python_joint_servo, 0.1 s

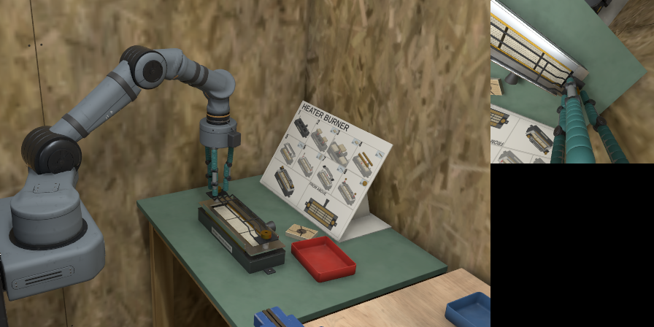R joints -72 63 48 70 -20 72 90, 562 227 102, 0 0 -100, -98 18 0, 34. Torso joints 796. Base. Camera -110 -1090 826, 46 79 -40, 87 -49 3
arm.servo_j([-1.260, 1.092, 0.845, 1.224, -0.347, 1.260, 1.571])
arm.gripper.move(0.034)
torso.move(0.796)
base.move(0.000, 0.000, 0.000)

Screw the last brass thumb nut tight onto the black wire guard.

arm.servo_j([-1.206, 1.027, 0.813, 1.289, -0.335, 1.216, 1.073])
